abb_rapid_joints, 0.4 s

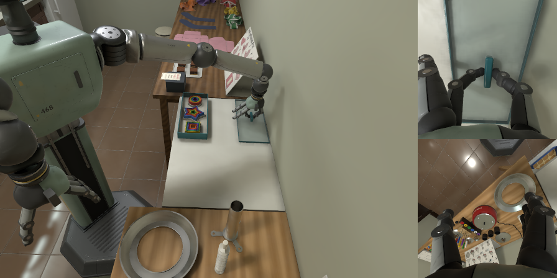R joints 145 39 -126 122 -70 36 76, 440 -204 355, 0 0 -100, 0 100 0, 126, tips 0 -75 145, 23 74 147, 0 74 147, -23 74 147. L joints 72 59 -100 24 -71 8 -84, 422 762 33, -12 15 -98, 80 60 0, 9, tips 0 16 144, 23 -96 135, 0 -11 146, -23 -95 136. Torso joints 771. Base. Camera 860 -241 896, -41 58 -70, 79 61 5
T_ROB_R: MoveAbsJ [145.0,38.6,-125.8,121.9,-70.5,35.7,76.2], vmax, fine, tool0;
T_ROB_R: g_MoveTo 126.1;
T_ROB_R: Set_thumb [0.0,-75.3,145.1];
T_ROB_R: Set_index [23.0,73.6,146.7];
T_ROB_R: Set_middle [0.0,73.6,146.7];
T_ROB_R: Set_ring [-23.0,73.6,146.7];
T_ROB_L: MoveAbsJ [72.1,58.9,-100.3,23.9,-71.4,8.3,-84.0], vmax, fine, tool0;
T_ROB_L: g_MoveTo 9.1;
T_ROB_L: Set_thumb [0.0,15.9,144.2];
T_ROB_L: Set_index [23.0,-95.7,135.2];
T_ROB_L: Set_middle [0.0,-10.9,146.0];
T_ROB_L: Set_ring [-23.0,-94.8,135.8];
Set_torso [770.6];
Set_base [0.0,0.0,0.0];

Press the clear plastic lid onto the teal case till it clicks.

T_ROB_R: MoveAbsJ [145.0,38.7,-125.8,122.0,-70.5,35.7,76.1], vmax, fine, tool0;
T_ROB_L: MoveAbsJ [80.0,67.1,-97.4,37.1,-78.1,0.0,-81.5], vmax, fine, tool0;
T_ROB_L: g_MoveTo 0.0;
T_ROB_L: Set_thumb [0.0,5.9,140.2];
T_ROB_L: Set_index [23.0,-89.5,139.8];
T_ROB_L: Set_middle [0.0,3.4,139.6];
T_ROB_L: Set_ring [-23.0,-90.0,139.2];
